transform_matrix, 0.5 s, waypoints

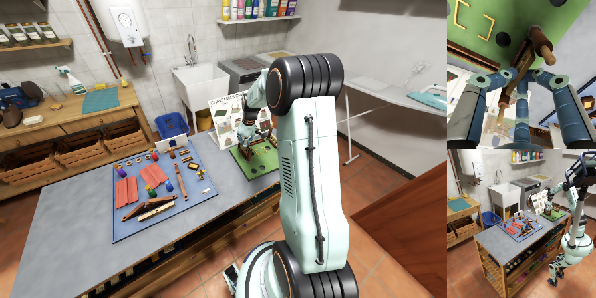R 484 -204 116, 3 0 -100, 10 99 0, 5, tips 0 -15 147, 8 5 144, -5 4 145. Base. Camera 42 171 684, 60 -33 -73, -48 -87 0
matrix: -0.994 0.103 0.033 0.484 0.103 0.995 -0.003 -0.204 -0.033 0.001 -0.999 0.116; gripper: 0.005; thumb: 0.000 -0.015 0.147; index: 0.008 0.005 0.144; middle: -0.005 0.004 0.145
base: 0.000 0.000 0.000

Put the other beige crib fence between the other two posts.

matrix: -0.994 0.104 0.031 0.484 0.104 0.995 -0.013 -0.204 -0.033 -0.009 -0.999 0.111; gripper: 0.000; thumb: -0.001 -0.005 0.142; index: 0.006 0.002 0.143; middle: 0.000 -0.004 0.141
